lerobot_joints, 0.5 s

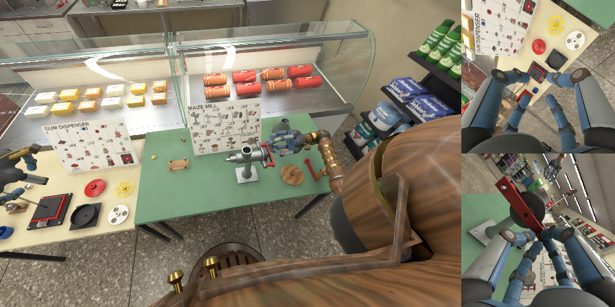R joints 87 33 -71 69 118 -103 -19, 551 -399 179, 18 98 -2, 97 -17 19, 14, tips 0 -21 180, 24 -3 179, 17 12 175, 0 0 168. L joints 89 71 -79 131 -122 100 -83, 566 516 385, 36 21 -91, -35 -87 -34, 56, tips 0 38 179, 37 0 179, 0 -38 179, -37 0 179. Torso joints 466. Base. Camera 106 -26 899, 53 -19 -83, -34 -94 0
{"right_j1.pos": 86.6, "right_j2.pos": 32.9, "right_j3.pos": -70.5, "right_j4.pos": 69.5, "right_j5.pos": 118.1, "right_j6.pos": -103.3, "right_j7.pos": -19.1, "right_grip.pos": 7, "right_thumb_x.pos": 0.0, "right_thumb_y.pos": -21.3, "right_thumb_z.pos": 179.8, "right_index_x.pos": 23.7, "right_index_y.pos": -3.4, "right_index_z.pos": 178.8, "right_middle_x.pos": 16.5, "right_middle_y.pos": 12.0, "right_middle_z.pos": 174.8, "right_ring_x.pos": 0.4, "right_ring_y.pos": 0.2, "right_ring_z.pos": 167.9, "left_j1.pos": 89.4, "left_j2.pos": 70.5, "left_j3.pos": -79.0, "left_j4.pos": 130.8, "left_j5.pos": -121.7, "left_j6.pos": 99.7, "left_j7.pos": -82.7, "left_grip.pos": 29, "left_thumb_x.pos": 0.0, "left_thumb_y.pos": 37.9, "left_thumb_z.pos": 178.6, "left_index_x.pos": 37.5, "left_index_y.pos": 0.0, "left_index_z.pos": 179.0, "left_middle_x.pos": 0.0, "left_middle_y.pos": -37.5, "left_middle_z.pos": 179.0, "left_ring_x.pos": -37.5, "left_ring_y.pos": 0.0, "left_ring_z.pos": 179.0, "t1.pos": 466.3, "forward.pos": 0.0, "left.pos": 0.0, "turn_left.pos": 0.0}

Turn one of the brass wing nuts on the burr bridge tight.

{"right_j1.pos": 88.5, "right_j2.pos": 36.9, "right_j3.pos": -78.6, "right_j4.pos": 69.8, "right_j5.pos": 124.8, "right_j6.pos": -99.6, "right_j7.pos": 32.9, "right_grip.pos": 0, "right_thumb_x.pos": 0.0, "right_thumb_y.pos": 7.1, "right_thumb_z.pos": 162.6, "right_index_x.pos": -19.4, "right_index_y.pos": -0.4, "right_index_z.pos": 151.5, "right_middle_x.pos": 0.0, "right_middle_y.pos": -18.1, "right_middle_z.pos": 153.4, "right_ring_x.pos": 13.4, "right_ring_y.pos": -0.1, "right_ring_z.pos": 157.7, "left_j1.pos": 89.5, "left_j2.pos": 70.4, "left_j3.pos": -79.3, "left_j4.pos": 130.6, "left_j5.pos": -122.0, "left_j6.pos": 99.5, "left_j7.pos": -82.8, "left_grip.pos": 29, "left_thumb_x.pos": 0.0, "left_thumb_y.pos": 37.7, "left_thumb_z.pos": 178.6, "left_index_x.pos": 37.9, "left_index_y.pos": 0.0, "left_index_z.pos": 179.1, "left_middle_x.pos": 0.0, "left_middle_y.pos": -37.9, "left_middle_z.pos": 179.1, "left_ring_x.pos": -37.9, "left_ring_y.pos": 0.0, "left_ring_z.pos": 179.1, "t1.pos": 468.2, "forward.pos": -0.4, "left.pos": -0.1, "turn_left.pos": -0.1}
